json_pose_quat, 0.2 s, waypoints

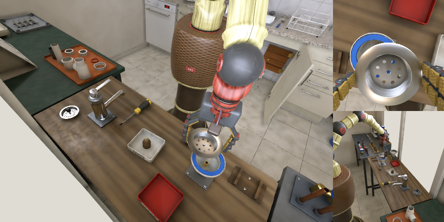R 710 202 178, 0 -1 -100, 4 -100 1, 112. Base. Camera 1030 178 621, -64 -23 -73, -40 91 6
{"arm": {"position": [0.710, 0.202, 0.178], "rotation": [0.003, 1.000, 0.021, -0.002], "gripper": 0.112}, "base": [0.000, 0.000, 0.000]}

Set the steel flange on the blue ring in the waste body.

{"arm": {"position": [0.721, 0.227, 0.159], "rotation": [0.000, 0.999, 0.048, 0.005], "gripper": 0.102}}
